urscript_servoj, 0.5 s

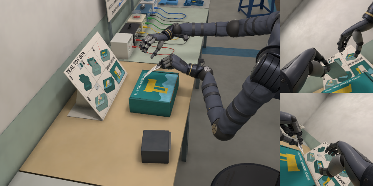R joints 60 29 -58 61 -37 46 95, 680 -52 201, 25 70 -67, 22 63 75, 56, tips 15 11 124, 21 82 125, 4 82 125, -13 83 121, -28 85 109. L joints 20 2 -53 98 -80 -69 77, 582 17 190, 88 23 -41, -38 -14 -91, 0, tips 15 -41 124, 17 -51 125, 6 -45 63, -10 -42 56, -22 -42 51. Torso joints 702. Base. Camera 1 1152 966, 43 -68 -59, -87 -49 -6
servoj([1.0437, 0.5082, -1.0137, 1.0639, -0.6511, 0.8064, 1.6570]) # right
rq_move(107) # right
set_thumb([0.015, 0.011, 0.124]) # right
set_index([0.021, 0.082, 0.125]) # right
set_middle([0.004, 0.082, 0.125]) # right
set_ring([-0.013, 0.083, 0.121]) # right
set_little([-0.028, 0.085, 0.109]) # right
servoj([0.3468, 0.0316, -0.9180, 1.7095, -1.3922, -1.2089, 1.3490]) # left
rq_move(255) # left
set_thumb([0.015, -0.041, 0.124]) # left
set_index([0.017, -0.051, 0.125]) # left
set_middle([0.006, -0.045, 0.063]) # left
set_ring([-0.010, -0.042, 0.056]) # left
set_little([-0.022, -0.042, 0.051]) # left
set_torso([0.702])
set_base([0.000, 0.000, 0.0000])

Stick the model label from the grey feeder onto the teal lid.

servoj([1.0438, 0.5079, -1.0135, 1.0630, -0.6508, 0.8071, 1.6567]) # right
set_thumb([0.015, 0.012, 0.124]) # right
set_middle([0.004, 0.083, 0.125]) # right
set_little([-0.028, 0.084, 0.109]) # right
servoj([0.3383, 0.0252, -0.9157, 1.6935, -1.4096, -1.2219, 1.3952]) # left
set_thumb([0.017, -0.050, 0.120]) # left
set_index([0.018, -0.041, 0.121]) # left
set_ring([-0.011, -0.042, 0.056]) # left
set_little([-0.021, -0.042, 0.052]) # left
set_base([0.000, 0.000, 0.0003])
